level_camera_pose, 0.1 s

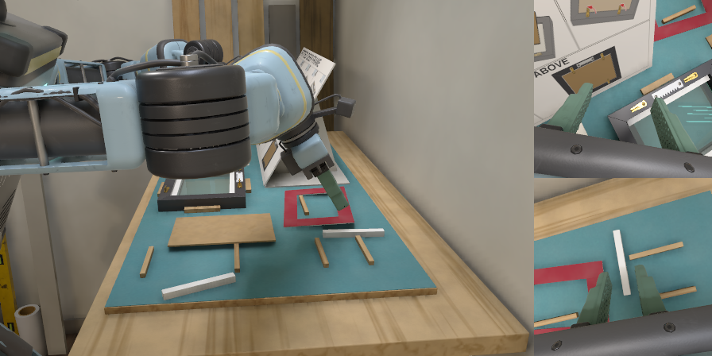R 112 297 713, 50 87 2, 3 0 -100, 29. L -54 271 1046, 46 83 -32, -58 0 -82, 70. Base. Camera 384, -1 34 94, 100 2 0
R528574428550587502503500400029 L486568511546583468442500418070 B500500500

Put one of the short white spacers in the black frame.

R528576428550587500501500400029 L486568511546583468442500419070
